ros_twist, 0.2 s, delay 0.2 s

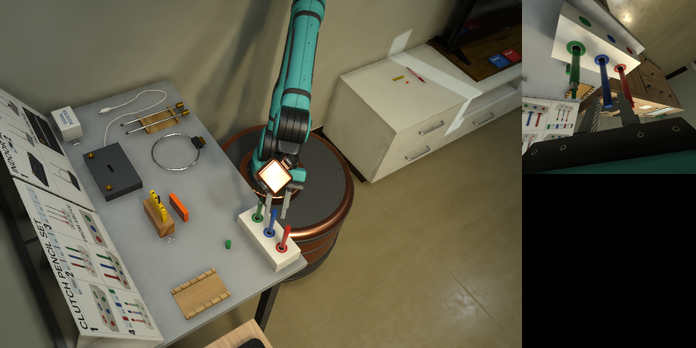R 356 393 149, 39 51 -77, -80 60 -1, 30. Camera 827 902 1152, -39 -49 -78, -86 49 12

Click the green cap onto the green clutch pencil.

twist: {linear: {x: 0.043, y: 0.017, z: 0.077}, angular: {x: -0.01, y: 0.01, z: 0.11}}
gripper: {position: 0.034}
